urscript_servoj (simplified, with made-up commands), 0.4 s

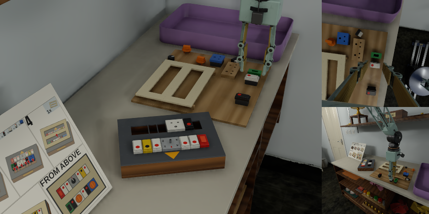R joints 22 54 87 0 40 66, 850 -333 78, 0 1 -100, -100 -2 0, 59. Torso joints 176. Base. Camera 614 936 758, 35 -75 -56, -91 -41 -1
servoj([0.3873, 0.9403, 1.5098, 0.0065, 0.6956, 1.1567])
rq_move(170)
set_torso([0.176])
set_base([0.000, 0.000, 0.0000])

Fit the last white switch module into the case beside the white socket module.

servoj([0.3843, 0.9410, 1.5135, -0.0019, 0.6879, 1.1624])
set_base([0.000, 0.000, -0.0002])
